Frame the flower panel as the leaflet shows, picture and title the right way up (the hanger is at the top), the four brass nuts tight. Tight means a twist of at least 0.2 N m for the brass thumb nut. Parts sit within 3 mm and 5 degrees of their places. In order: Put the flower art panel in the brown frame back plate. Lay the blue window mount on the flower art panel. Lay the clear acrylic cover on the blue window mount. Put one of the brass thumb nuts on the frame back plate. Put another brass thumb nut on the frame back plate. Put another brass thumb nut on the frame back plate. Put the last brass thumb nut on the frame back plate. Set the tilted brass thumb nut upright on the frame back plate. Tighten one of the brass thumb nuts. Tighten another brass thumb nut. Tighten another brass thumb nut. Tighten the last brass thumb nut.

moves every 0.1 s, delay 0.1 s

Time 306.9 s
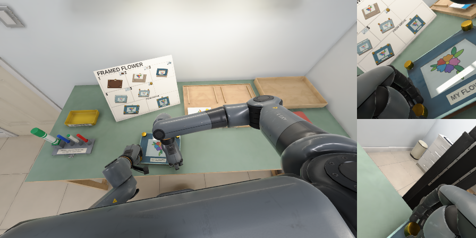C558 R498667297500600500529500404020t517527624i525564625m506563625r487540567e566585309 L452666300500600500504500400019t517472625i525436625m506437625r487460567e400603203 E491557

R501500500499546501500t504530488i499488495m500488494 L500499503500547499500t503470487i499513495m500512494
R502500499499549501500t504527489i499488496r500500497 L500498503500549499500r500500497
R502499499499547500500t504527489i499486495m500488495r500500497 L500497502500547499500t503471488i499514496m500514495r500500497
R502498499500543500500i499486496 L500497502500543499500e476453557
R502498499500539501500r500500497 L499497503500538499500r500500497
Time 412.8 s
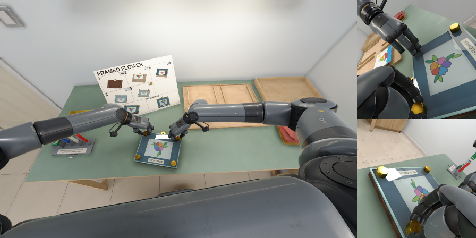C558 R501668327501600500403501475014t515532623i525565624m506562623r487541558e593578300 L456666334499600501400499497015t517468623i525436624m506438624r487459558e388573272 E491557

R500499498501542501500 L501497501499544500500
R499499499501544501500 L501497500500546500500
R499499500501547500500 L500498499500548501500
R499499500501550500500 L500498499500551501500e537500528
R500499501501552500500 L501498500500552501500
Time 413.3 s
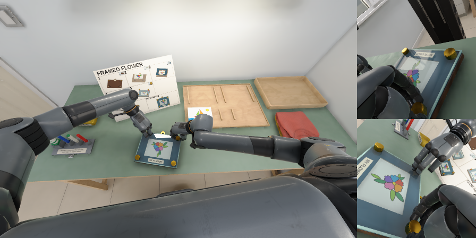C558 R501667326500600499415500553014t516532623i525565624m506562623r487542557e599598275 L455666334500600500432500573015t517469623i525437624m506438623r487458557e404577285 E491557

R502499502501537500500 L501498500499536501500
R502499501501516500500 L501498500499515501500
hold
R500500500
R500499500t504525490i499487495m500490496r500501499 Lt502477491i499513496m500512495r500499499
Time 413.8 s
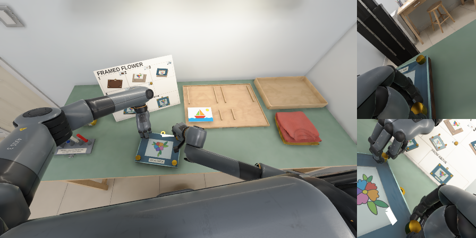C558 R501667326499600500452499588014t517532623i525565624m506562623r487542557e590611258 L456666334500600500477500597014t517469623i525437624m506438623r487458557e414577292 E491557

R500499500500498499500t501511497i500494499m500496499 L500498500500499500500t501490497i500505498m500505498
R499499500500496499500t500499500i500501500m500501500r500499500 L500498501500496500500t500501500i500499500m500499500r500501500
R499498500500489500500t500499500i500501500m500501500r500499501 L501498501501489500500t500501500r500501501
R499498499500481500500t500499500i500502500m500502500 L501497500501481500500t500501500i500499500m500499500e486497494
R498498498500467500500t500499500i500502500m500502500 L500497500500467500500t500501500i500499500m500499500
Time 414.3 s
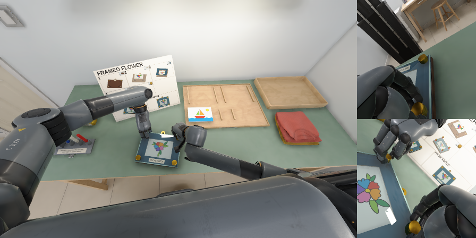C558 R501667326500600501445500584019t517530623i525566624m506563623r487542557e591610260 L456666334500600500469500595019t517471623i525434624m506436624r487458557e413577291 E491557

R499498498499454500500t500496500i500504500m500504500 L500497500500454500500t500504500i500496500m500496500
R500498498499451500500t500494500m500505500r500499504 L499498500500451500500t500506500i500495500m500495500r500501504e464497475
R501499499499455500500t500495500i500501500m500506500r500499505 L499500500500454499500t500505500r500501505
R502500500499458500500m500503501r500499505 L499501500500456499500t500502500i500499500r500501506
R502499501499459500500m500500501r500499505e484462545 L499500500501457500500r500501505e472492474
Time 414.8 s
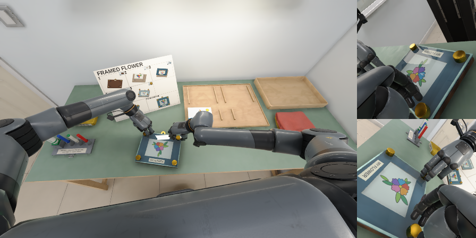C558 R501667326501600501403500523030t517524623i526570624m506570624r487541560e600588286 L456664334499600500412499547029t516476623i526430624m506431624r487459560e397575281 E491557

R501499501499459500500r500499504 L499500500501457500500m500499500r500500504
R500499500499459500500r500500503 L500500499501459499500m500499501
R499498500499461501500 L500500499501463499500
R499498500499462501500r500500501 L501500498500467499500r500500501e488502479
R499499500499462500500 L501501498500467499500e492520471
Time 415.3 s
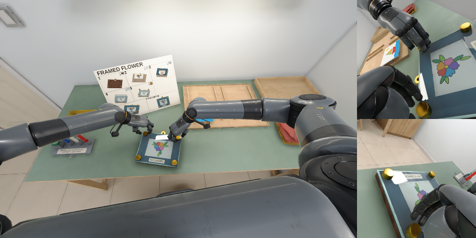C558 R501666327500600501413500450030t517523623i526570624m506570625r487540566e590577303 L456664335499600500404499471030t516477623i526430624m506430625r487459566e385570269 E491557

R499500500500462499500 L501501498501467500500
R499500500500462499500 L501501498501466500500
R499500500500458499500 L502501498501460501500
R499500500500452499500e457498513 L501502498501452501500
R499501500500448499500 L500502499502447501500
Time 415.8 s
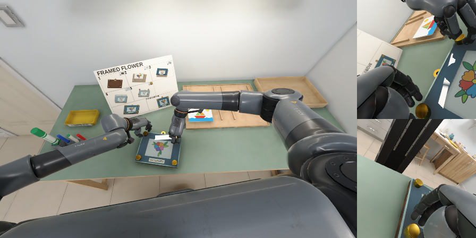C558 R501666328499600501469500405030t517523623i526570624m506570625r487540567e573579311 L456664334500600498442499418030t516477623i526430624m506430625r487460567e385587251 E491557

R499502500500447499500 L499503500501445502500
R500502500500462499500 L499503500501460502500
R500501500500484499500 L500501499501483501500
hold
hold
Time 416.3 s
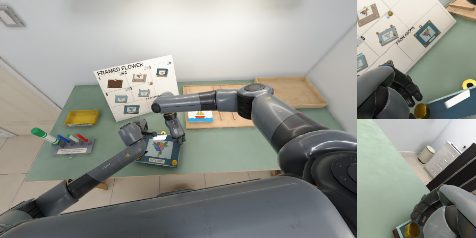C558 R501667328499600500540500408030t517523623i526570624m506570625r487540567e557578314 L455665334500600500514500401030t516477623i526430624m506430625r487460567e401607240 E491557

R500500500501503499500t500501500m500499500 L501502501500503501500m500502500
R500501500501507499500t500506500i499494500m500493500 L501502501500507501500t500494501i499506501m500507500
R500501500501513499500t500511500i499489500m500489500e506499500 L501501501500512500500t500489501i499511501m500511500e488490504
R500501500500520500500t501507499i500497500m500497499r500500499 L501500500500520499500i499510500m500506500
R501500499500534500500t502517495i500494498m500495497r500500497 L500500501500535500500t501501499m500505499
